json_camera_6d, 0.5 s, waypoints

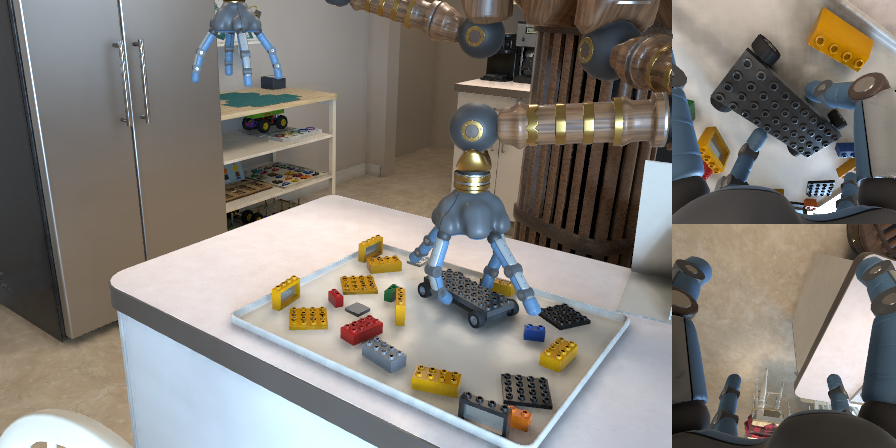R -257 -391 1648, -1 94 35, 37 33 -87, 195, tips 0 -110 179, 109 0 179, 0 109 179, -109 0 179. L 230 113 1106, 2 95 30, 84 -17 51, 73, tips 0 46 179, 143 0 160, 0 -46 179, -146 0 157. Base. Camera 1439, 1 -94 -35
{"right": {"position": [-0.257, -0.391, 1.648], "rotation": [0.931, -0.122, 0.344, 0.365, 0.327, -0.872], "gripper": 0.195, "thumb": [0.000, -0.110, 0.179], "index": [0.109, 0.000, 0.179], "middle": [0.000, 0.109, 0.179], "ring": [-0.109, 0.000, 0.179]}, "left": {"position": [0.230, 0.113, 1.106], "rotation": [-0.535, -0.243, 0.809, 0.844, -0.174, 0.507], "gripper": 0.073, "thumb": [0.000, 0.046, 0.179], "index": [0.143, 0.000, 0.160], "middle": [0.000, -0.046, 0.179], "ring": [-0.146, 0.000, 0.157]}, "base": [0.000, 0.000, 0.000]}

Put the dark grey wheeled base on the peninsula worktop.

{"right": {"position": [-0.257, -0.391, 1.648], "rotation": [0.931, -0.122, 0.344, 0.365, 0.326, -0.872], "gripper": 0.195, "thumb": [0.000, -0.110, 0.179], "index": [0.109, 0.000, 0.179], "middle": [0.000, 0.109, 0.179], "ring": [-0.109, 0.000, 0.179]}, "left": {"position": [0.230, 0.112, 1.106], "rotation": [-0.535, -0.243, 0.809, 0.844, -0.173, 0.507], "gripper": 0.045, "thumb": [0.000, 0.036, 0.177], "index": [0.139, 0.000, 0.164], "middle": [0.000, -0.034, 0.176], "ring": [-0.139, 0.000, 0.164]}, "base": [0.000, 0.000, 0.000]}
